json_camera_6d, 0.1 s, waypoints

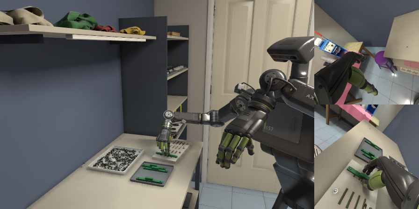R 57 284 1423, 6 99 15, -39 16 -91, 20, tips 16 29 125, 24 64 125, 6 64 125, -10 40 62, -22 40 55. L 220 143 664, 1 97 24, 88 -13 46, 96, tips 15 12 123, 21 -106 124, 4 -106 125, -13 -107 122, -28 -104 102. Base. Camera 662, -1 -97 -24
{"right": {"position": [0.057, 0.284, 1.423], "rotation": [0.919, 0.005, -0.393, -0.389, 0.164, -0.906], "gripper": 0.020, "thumb": [0.016, 0.029, 0.125], "index": [0.024, 0.064, 0.125], "middle": [0.006, 0.064, 0.125], "ring": [-0.010, 0.040, 0.062], "little": [-0.022, 0.040, 0.055]}, "left": {"position": [0.220, 0.143, 0.664], "rotation": [-0.477, -0.205, 0.855, 0.879, -0.125, 0.460], "gripper": 0.096, "thumb": [0.015, 0.012, 0.123], "index": [0.021, -0.106, 0.124], "middle": [0.004, -0.106, 0.125], "ring": [-0.013, -0.107, 0.122], "little": [-0.028, -0.104, 0.102]}, "base": [0.000, 0.000, 0.000]}

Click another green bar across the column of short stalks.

{"right": {"position": [0.052, 0.266, 1.408], "rotation": [0.922, 0.006, -0.386, -0.382, 0.159, -0.910], "gripper": 0.019, "thumb": [0.016, 0.029, 0.125], "index": [0.024, 0.064, 0.125], "middle": [0.007, 0.064, 0.125], "ring": [-0.010, 0.040, 0.063], "little": [-0.021, 0.038, 0.057]}, "left": {"position": [0.219, 0.143, 0.665], "rotation": [-0.477, -0.206, 0.855, 0.879, -0.124, 0.461], "gripper": 0.096, "thumb": [0.015, 0.012, 0.123], "index": [0.021, -0.106, 0.124], "middle": [0.004, -0.106, 0.125], "ring": [-0.013, -0.107, 0.122], "little": [-0.028, -0.104, 0.102]}, "base": [0.000, 0.000, 0.000]}
